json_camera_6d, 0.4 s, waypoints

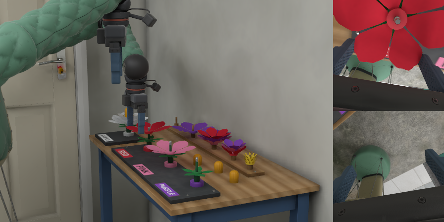R -121 -89 1357, 1 98 21, 4 21 -98, 110. L -107 55 1918, -2 98 20, 38 19 -91, 102. Camera 565, -1 -98 -21
{"right": {"position": [-0.121, -0.089, 1.357], "rotation": [0.999, -0.015, 0.040, 0.042, 0.213, -0.976], "gripper": 0.110}, "left": {"position": [-0.107, 0.055, 1.918], "rotation": [0.925, -0.061, 0.375, 0.380, 0.188, -0.906], "gripper": 0.102}}

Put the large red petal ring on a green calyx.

{"right": {"position": [-0.120, -0.089, 1.357], "rotation": [0.999, -0.016, 0.040, 0.042, 0.212, -0.976], "gripper": 0.110}, "left": {"position": [-0.106, 0.073, 1.923], "rotation": [0.925, -0.041, 0.379, 0.379, 0.190, -0.906], "gripper": 0.110}}
